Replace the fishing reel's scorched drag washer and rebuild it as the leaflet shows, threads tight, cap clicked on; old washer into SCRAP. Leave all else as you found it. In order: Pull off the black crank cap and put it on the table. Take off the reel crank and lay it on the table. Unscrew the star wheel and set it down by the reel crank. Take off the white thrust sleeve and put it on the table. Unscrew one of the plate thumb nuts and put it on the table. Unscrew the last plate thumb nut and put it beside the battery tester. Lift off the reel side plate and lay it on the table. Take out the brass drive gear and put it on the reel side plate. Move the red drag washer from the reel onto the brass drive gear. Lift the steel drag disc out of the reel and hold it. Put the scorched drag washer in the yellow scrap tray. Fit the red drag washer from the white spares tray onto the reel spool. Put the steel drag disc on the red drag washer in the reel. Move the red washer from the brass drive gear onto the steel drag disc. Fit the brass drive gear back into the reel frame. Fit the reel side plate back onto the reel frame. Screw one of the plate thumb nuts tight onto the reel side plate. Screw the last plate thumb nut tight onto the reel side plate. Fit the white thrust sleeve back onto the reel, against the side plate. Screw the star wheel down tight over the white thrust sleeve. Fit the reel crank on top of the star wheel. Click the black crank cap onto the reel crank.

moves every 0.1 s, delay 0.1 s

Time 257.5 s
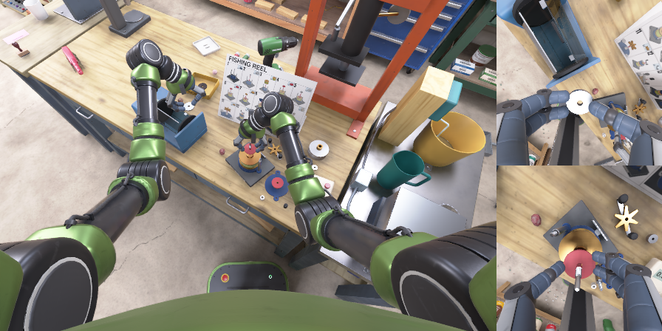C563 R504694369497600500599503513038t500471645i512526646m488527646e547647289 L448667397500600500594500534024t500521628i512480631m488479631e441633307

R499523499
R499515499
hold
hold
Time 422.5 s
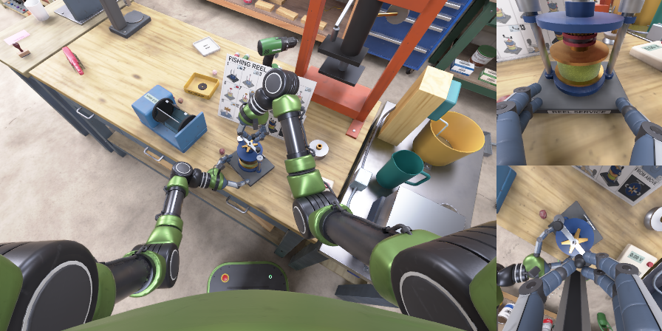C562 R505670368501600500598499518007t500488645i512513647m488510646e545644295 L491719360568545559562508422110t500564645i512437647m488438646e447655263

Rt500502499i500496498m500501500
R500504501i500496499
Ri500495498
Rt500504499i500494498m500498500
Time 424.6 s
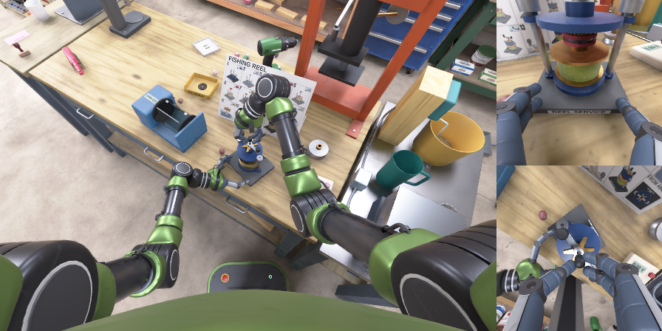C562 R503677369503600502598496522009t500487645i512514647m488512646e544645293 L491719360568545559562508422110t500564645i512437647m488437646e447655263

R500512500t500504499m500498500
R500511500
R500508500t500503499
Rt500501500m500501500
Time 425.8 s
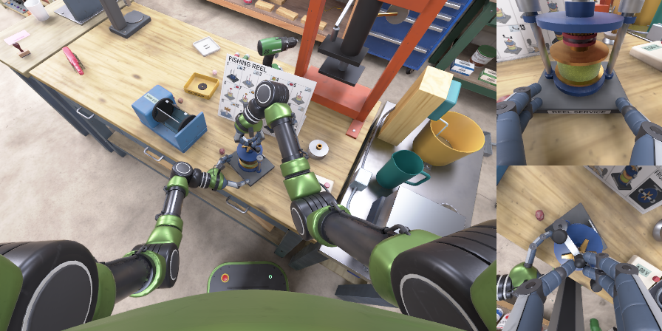C562 R503682369504600502598496522009t500487645i512514647m488512646e544646292 L491719360568545559562508422110t500564645i512437647m488437646e447655263

R500481500t500497500i500504500m500504500
R505480503499500501500t500495500i500505500m500505500
R511486506499500502500t500494500i500503500m500505500
R515494507498499503500
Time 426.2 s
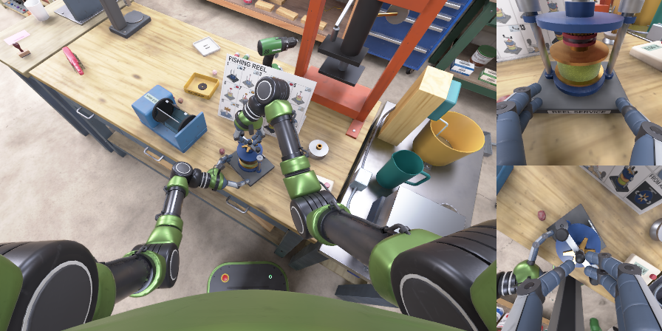C562 R504677370503600502598496522017t500483646i512519647m488516646e544645294 L491719360568545559562508422110t500564645i512437647m488437646e447655263

R515500507t500498500m500503501
R511505505
R506508503
R502511501
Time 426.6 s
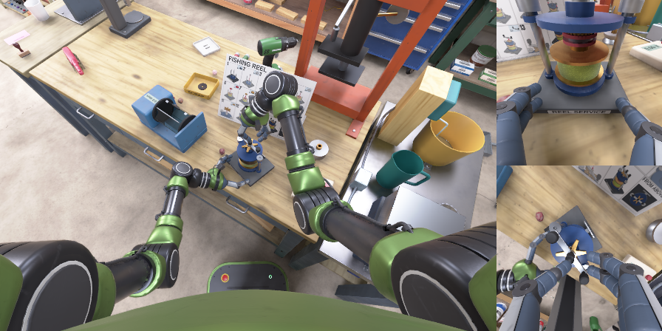C562 R508677372501600500597499523022t500480646i512519647m488519647e546644295 L491719360568545559562508422110t500564645i512437647m488437646e447655263

R500514500
R500517500
R501521500
R502520501
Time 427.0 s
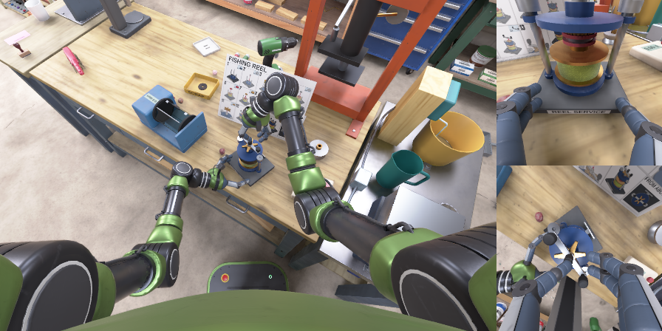C562 R508678372500600501597500523021t500482644i512519647m488519647e546644296 L491719361568545559562508422109t500563645i512437647m488437646e447655265

Rt500497503
R504519501499501498500t500495503
Rt500494504
hold
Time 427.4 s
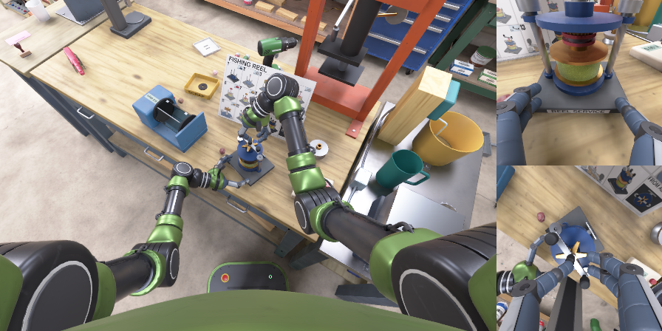C562 R507679373498600501597502523019t500483643i512519647m488519647e547644297 L491719361567544559563507422109t500563645i512437647m488436646e447655266

Rt500493505
R503518501
R503512501t500492505
R502506501
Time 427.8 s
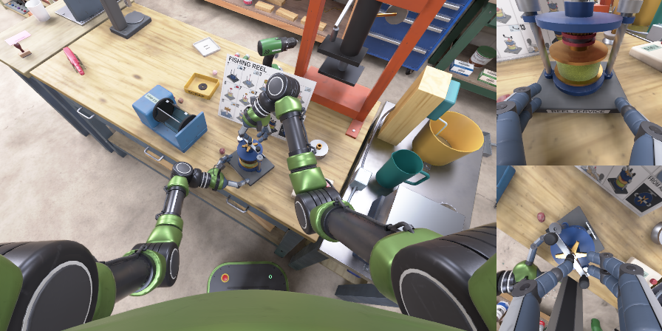C562 R508678373497600501597502523020t500482644i512519647m488519647e547645297 L491719361567545559563507422109t500562645i512437647m488436646e447655265

R502499501t500492505
R500493500t500492504
R491493496
R483495492t500495501
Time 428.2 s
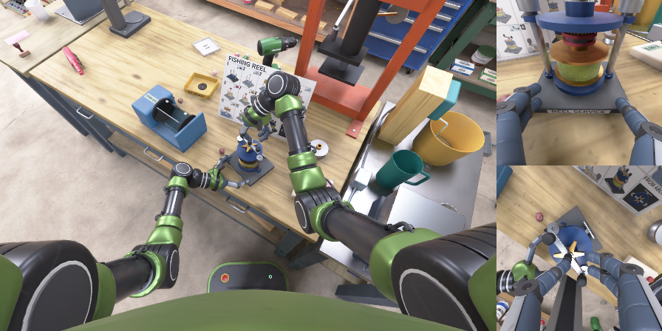C562 R508677372499600500597501522027t500475649i512519647m488519647e546644295 L491718360567545559563508423110t500564645i512437647m488437646e446655263

R484502492t500503498
R490511494t500505497
R495516497
R498517499t500503499
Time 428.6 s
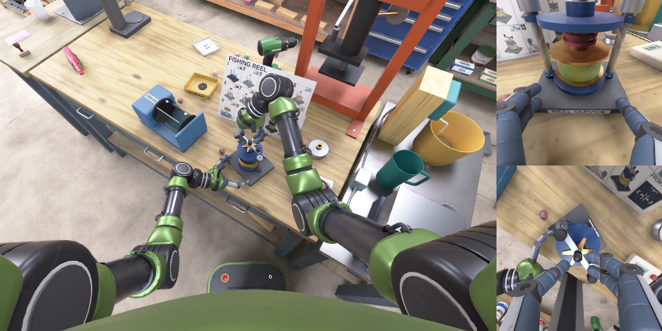C562 R504678370500600500597500522024t500479646i512519647m488519647e545645294 L491718360567545559563508423110t500564645i512437647m488437646e447655263

R500513500
hold
hold
hold
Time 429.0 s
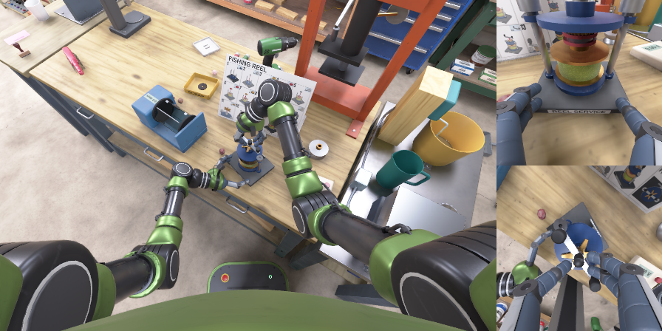C562 R504682369500600500597500522022t500480646i512519647m488519647e545645293 L491719360567545559563508423110t500564645i512437647m488437646e447655263

hold
Rt500506500i500495500m500495500
R500501500i500494500
Ri500494500m500494500
Rt500504498i500497499m500497499
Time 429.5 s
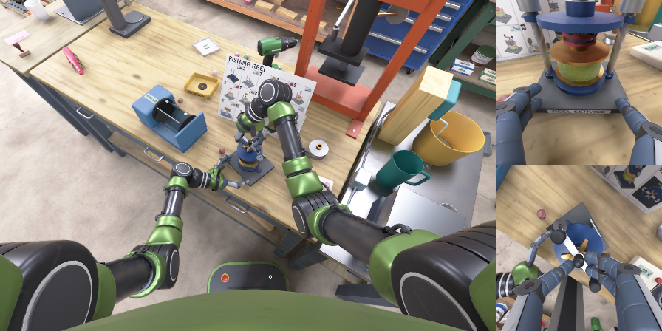C562 R504682369500600500597500522013t500485646i512514647m488514647e545645293 L491719360567545559563508423110t500564645i512437647m488437646e447655263

Rt500502499i500498499
Rm500499500
Ri500499500
R500499500t500503499i500498500m500499500
R500498500t500507497i500495498m500496498
Rt500505498i500496499m500498499
hold
Rm500499500
Rt500505498i500495498
Rt500506498m500498500
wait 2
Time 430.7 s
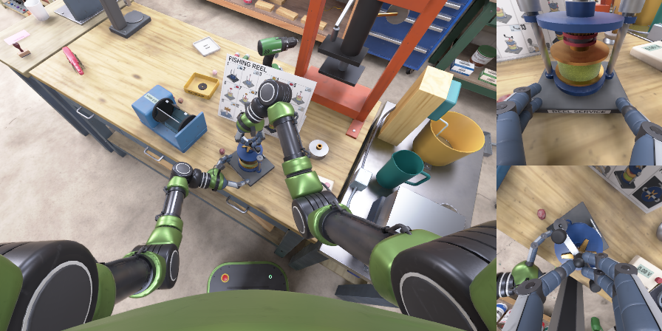C562 R504682369500600500597500522007t500487645i512513647m488509645e545645293 L491719360567545559563508423110t500564645i512437647m488437646e447655263

R500500500t500503499i500498499 L500503497
Rt500499500i500499500m500501500 L500494497
R500495500t500498500i500502500m500503500 L499480495
R500487500t500497500i500503500m500504500 L497464492
R500475499t500497500i500505500m500505500 L490453480t500501500i500499500m500499500
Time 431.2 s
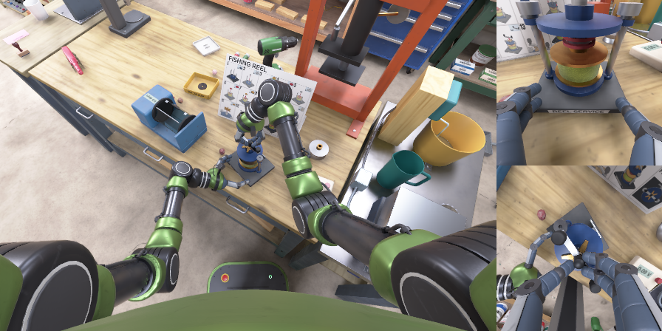C563 R504681369500600500597500522011t500484646i512513647m488510645e545645292 L491716358566547558563508422110t500564645i512437647m488437646e447655260

R501465497t500496500i500505500m500506501 L482450466
R501459497m500506501 L476454456t500501500
R501459497 L475460454
R500465499 L478469461
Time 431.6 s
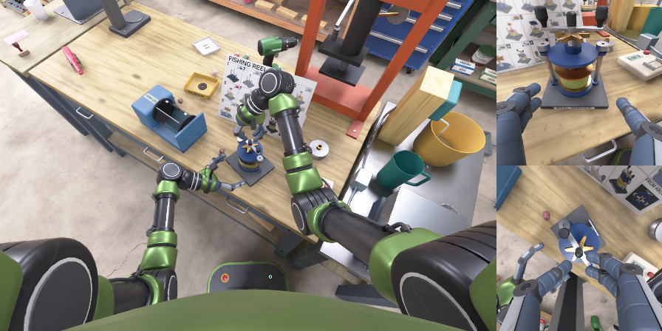C563 R504671369500600500597500522020t500480646i512518647m488516646e545644294 L485701349566547558562508422112t500565645i512436647m488436646e448657248

R500472500m500502500 L483477470
R500483500 L490486481
hold
hold
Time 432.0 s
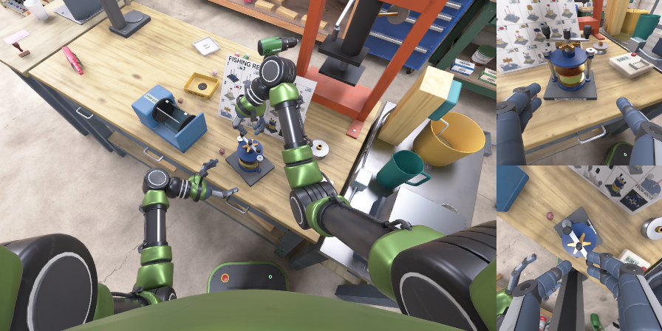C563 R504662369500600500597500522022t500480646i512519647m488519646e544642297 L480694340566547558562508422112t500565645i512436647m488436646e450656237

R501499498
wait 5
R501499498
hold
hold
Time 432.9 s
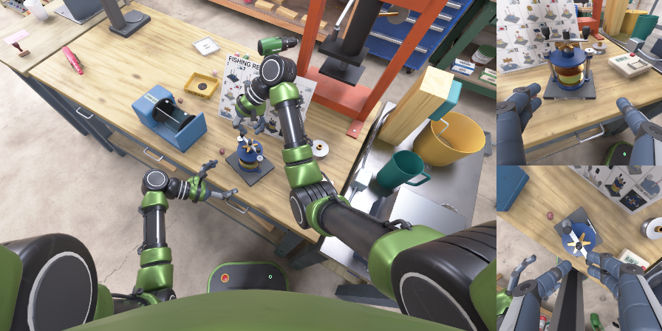C563 R504662368500600500597500522022t500480646i512519647m488519646e544642297 L480694339566547558562508422112t500565645i512436647m488436646e450656236

hold
Rt500496500i500504500m500504500 Lt500504500i500497500m500497500
Rt500488500i500512500m500512500 Lt500510500i500490500m500490500
Rt500480500i500520500m500520500
Rt500475500i500525500m500525500
Rt500473500i500527500m500527500
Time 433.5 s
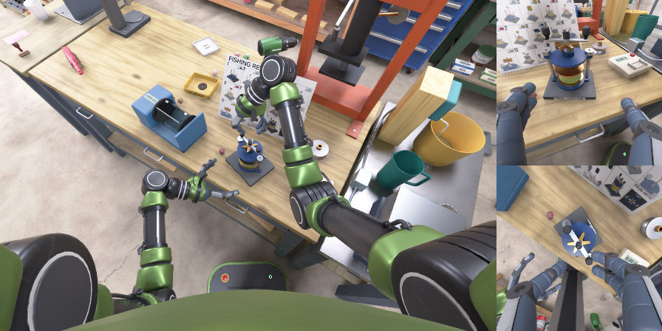C563 R504662368500600500597500522051t500465646i512533647m488533647e544642297 L480694339566547558562508422126t500574645i512426646m488426646e450656236

Rt500473499i500528499m500528500
Rt500474500i500525500m500528500
Rt500484500i500516500m500518500
Rt500490499i500511499m500510499
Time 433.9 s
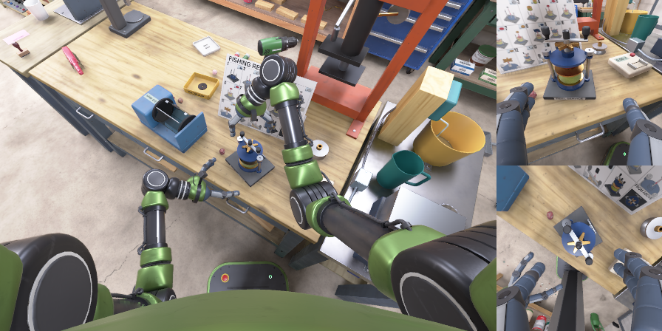C563 R504662368500600500597500522120t500431646i512567647m488569647e544642297 L480694339566547558562508422126t500575645i512426647m488426646e450656236

hold
hold
hold
hold
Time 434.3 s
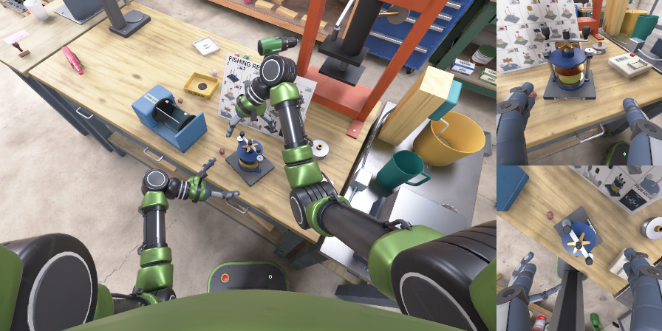C563 R504662368500600500597500522126t500425645i512574647m488574647e544642297 L480694339566547558562508422126t500575645i512426647m488426646e450656236

hold
hold
hold
hold
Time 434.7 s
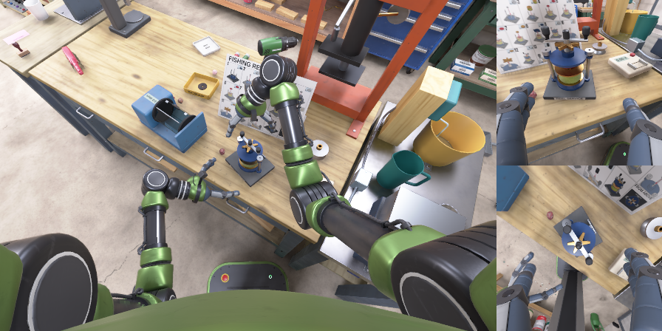C563 R504662368500600500597500522126t500425645i512574647m488574647e544642297 L480694339566547558562508422126t500575645i512426647m488426646e450656236

done
